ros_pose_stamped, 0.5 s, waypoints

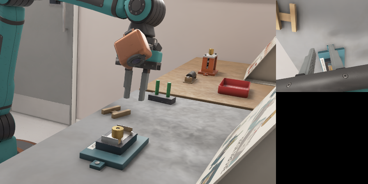R 794 -55 91, 4 -16 -99, 98 22 1, 31. Camera 1193 -693 307, -50 82 -26, 84 54 8
pose: {position: {x: 0.7938, y: -0.0545, z: 0.0915}, orientation: {x: 0.623, y: 0.778, z: -0.051, w: 0.068}}
gripper: {position: 0.0305}

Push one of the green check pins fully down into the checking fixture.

pose: {position: {x: 0.7553, y: 0.0585, z: 0.0987}, orientation: {x: 0.341, y: 0.928, z: -0.049, w: 0.144}}
